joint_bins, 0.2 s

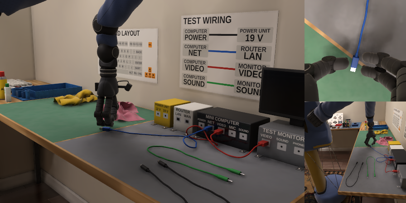R joints -59 146 42 124 -52 6 -24, 623 -210 27, 0 0 -100, -97 -26 0, 23, tips 0 -24 159, 15 22 160, -15 22 160. Torso joints 654. Base. Camera -323 -850 345, 88 43 -20, 44 -90 1

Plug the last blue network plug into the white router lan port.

123 129 126 127 131 123 129 32 128 130 127 128 127 128 128 128 128 128 128 128 128
